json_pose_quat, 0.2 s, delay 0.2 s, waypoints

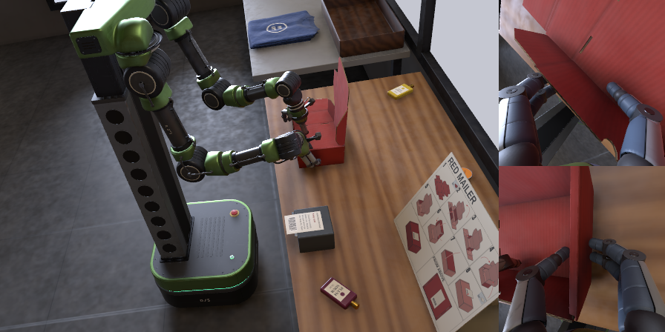R 554 -137 40, 42 27 -87, 13 -96 -24, 27, tips 0 -25 146, 12 18 146, -12 19 145. L 493 48 48, -14 45 -88, 54 -71 -45, 74, tips 0 47 145, 12 -45 147, -12 -44 146. Base. Camera 518 -1466 1235, -11 74 -67, 99 2 -15
{"right": {"position": [0.554, -0.137, 0.040], "rotation": [0.133, -0.965, -0.038, -0.222], "gripper": 0.027, "thumb": [0.000, -0.025, 0.146], "index": [0.012, 0.018, 0.146], "middle": [-0.012, 0.019, 0.145]}, "left": {"position": [0.493, 0.048, 0.048], "rotation": [0.243, -0.926, -0.290, -0.001], "gripper": 0.074, "thumb": [0.000, 0.047, 0.145], "index": [0.012, -0.045, 0.147], "middle": [-0.012, -0.044, 0.146]}, "base": [0.000, 0.000, 0.000]}

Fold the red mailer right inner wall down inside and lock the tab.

{"right": {"position": [0.552, -0.132, 0.034], "rotation": [0.053, -0.973, -0.020, -0.225], "index": [0.012, 0.019, 0.145], "middle": [-0.012, 0.018, 0.145]}, "left": {"position": [0.493, 0.048, 0.049], "gripper": 0.073, "thumb": [0.000, 0.046, 0.145], "index": [0.012, -0.044, 0.146], "middle": [-0.012, -0.044, 0.147]}}
